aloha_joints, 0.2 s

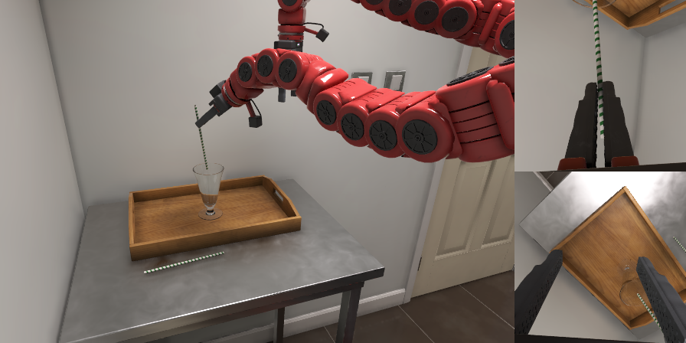R joints 50 35 -27 4 13 -38 9, 671 -242 370, 0 0 -100, 0 100 0, 80. L joints -5 20 -13 13 -22 -20 26, 846 -85 309, 78 -18 -60, 6 97 -22, 5. Torso joints 856. Camera 337 637 548, 40 -83 -40, -90 -44 1
[-0.084, 0.356, -0.226, 0.219, -0.380, -0.352, 0.452, 0.06, 0.867, 0.609, -0.475, 0.070, 0.229, -0.664, 0.163, 1.00, 0.856]

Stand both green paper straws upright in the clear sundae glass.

[-0.091, 0.340, -0.209, 0.197, -0.378, -0.305, 0.480, 0.09, 0.866, 0.609, -0.474, 0.070, 0.229, -0.664, 0.163, 1.00, 0.856]
